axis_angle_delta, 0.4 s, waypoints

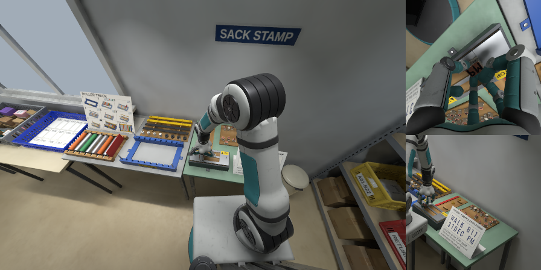R 458 166 94, -3 0 -100, 97 -22 -3, 16, tips 0 -24 147, 26 -9 109, 7 10 146, -7 10 146, -26 -8 108. Base. Camera 18 185 851, 62 -2 -78, -3 -100 0

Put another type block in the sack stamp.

position: 0.0 0.0 0.0; gripper: 3.5; thumb: 0.0 -0.9 0.0; index: 0.0 0.0 0.0; middle: 0.5 0.7 0.0; ring: -0.5 0.7 0.0; little: 0.0 0.0 0.0
base: 0.0 0.0 0.0
